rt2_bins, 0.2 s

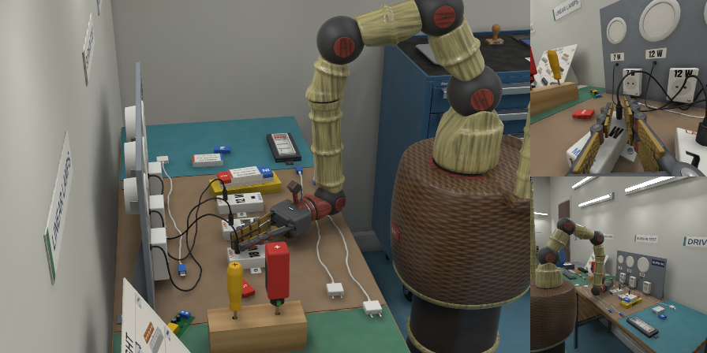R 613 93 56, 88 47 -6, 47 -88 1, 22. Base. Camera 815 1536 982, -16 -87 -46, -98 18 0

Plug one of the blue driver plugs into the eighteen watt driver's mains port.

0 127 128 128 128 128 128 212 128 128 128
